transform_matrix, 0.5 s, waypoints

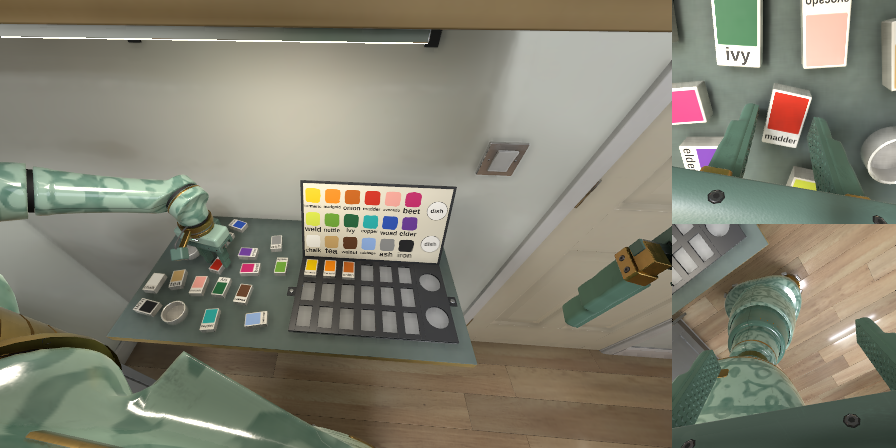R 294 -186 346, 0 0 -100, 0 -100 0, 110. L 342 472 28, -1 0 -100, -13 99 0, 41. Base. Head 24 46. Camera 113 33 565, 63 28 -72, 41 -91 0
right matrix: 1.000 0.001 -0.002 0.294 0.001 -1.000 0.001 -0.186 -0.002 -0.001 -1.000 0.346; gripper: 0.110
left matrix: -0.991 -0.134 -0.007 0.342 -0.134 0.991 -0.001 0.472 0.007 0.000 -1.000 0.028; gripper: 0.041
base: 0.000 0.000 0.000
head: 0.419 0.802

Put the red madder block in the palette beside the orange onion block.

right matrix: 1.000 0.000 -0.001 0.294 0.000 -1.000 0.001 -0.186 -0.001 -0.001 -1.000 0.346
left matrix: -0.990 -0.139 -0.005 0.341 -0.139 0.990 -0.001 0.472 0.006 0.000 -1.000 0.020
head: 0.417 0.802
